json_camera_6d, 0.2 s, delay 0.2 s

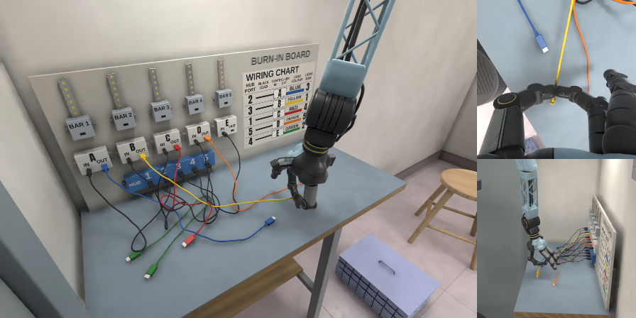R 161 107 682, -10 74 66, -21 -67 72, 0, tips 0 -11 159, 30 95 176, 0 6 161, -30 96 176. Camera 505, -3 -86 -51
{"arm": {"position": [0.161, 0.107, 0.682], "rotation": [-0.974, 0.066, -0.218, -0.205, -0.668, 0.716], "gripper": 0.000, "thumb": [0.000, -0.011, 0.159], "index": [0.030, 0.095, 0.176], "middle": [0.000, 0.006, 0.161], "ring": [-0.030, 0.096, 0.176]}}

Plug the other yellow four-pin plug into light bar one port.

{"arm": {"position": [0.151, 0.132, 0.700], "rotation": [-0.966, 0.084, -0.246, -0.238, -0.667, 0.706], "gripper": 0.000, "thumb": [0.000, 0.011, 0.141], "index": [0.030, 0.095, 0.176], "middle": [0.000, -0.028, 0.131], "ring": [-0.030, 0.095, 0.176]}}
